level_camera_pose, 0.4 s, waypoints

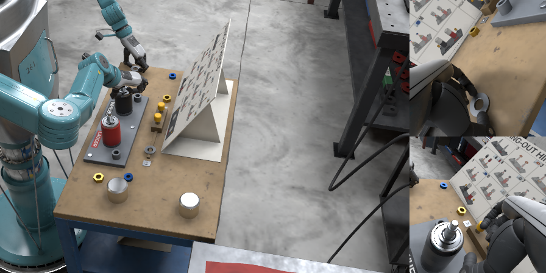R -165 1007 1177, -5 97 24, 91 -6 42, 30, tips 16 16 107, 16 77 108, 6 44 73. L -174 1127 1464, 1 100 -1, -85 1 53, 18, tips 16 -23 106, 17 -68 107, 6 -44 69. Base. Camera 1123, 6 71 71, 100 -8 0
R459752544495597524591494542030t500500500i500500500m500500500 L456782616501600499415501553018t500500500i500500500m500500500 B500500500

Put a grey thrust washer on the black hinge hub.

R463753538492598519574493567030t499500501i500501500 L456782616501600499415501553004t500497499i501504499m500500495
